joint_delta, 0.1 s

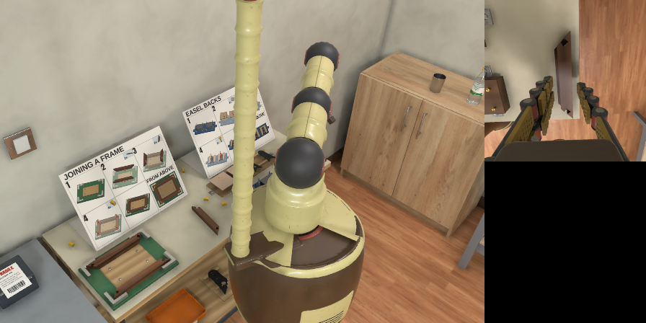R joints 39 82 -14 70 0 42 -58, 624 -471 64, 0 0 -100, 34 -94 -1, 38. Torso joints 421. Base. Camera -712 530 1299, 69 -34 -64, -42 -91 3

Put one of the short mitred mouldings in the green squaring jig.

R500505499493500505500500
